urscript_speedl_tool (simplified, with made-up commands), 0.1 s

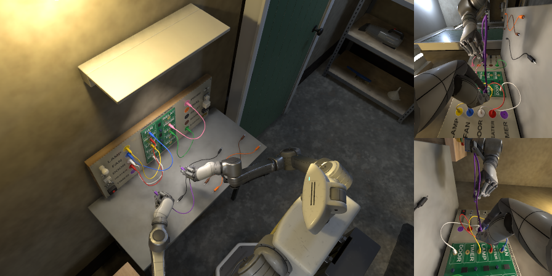R -27 1323 690, -77 44 46, -61 -35 -71, 0, tips 16 38 135, 17 61 136, 7 48 67, -11 47 60. L -145 1341 568, -50 48 72, -64 35 -68, 0, tips 17 -40 134, 18 -62 135, 7 -49 68, -11 -47 60. Base. Camera 1492, 5 83 55, 100 -6 0

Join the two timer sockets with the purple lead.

right: speedl(in_tool([0.062, -0.034, 0.074, 0.20, 0.12, -0.60]), a=5)
right: rq_move(255)
right: set_thumb([0.000, 0.019, -0.010])
right: set_index([0.006, -0.013, -0.002])
right: set_middle([0.000, 0.000, 0.000])
right: set_ring([0.000, 0.000, 0.000])
left: speedl(in_tool([0.103, 0.052, 0.117, -0.33, 0.19, 0.57]), a=5)
left: rq_move(255)
left: set_thumb([0.000, 0.000, 0.000])
left: set_index([0.000, 0.000, 0.000])
left: set_middle([0.000, 0.000, 0.000])
left: set_ring([0.000, 0.000, 0.000])
set_base([0.000, 0.000, 0.00])
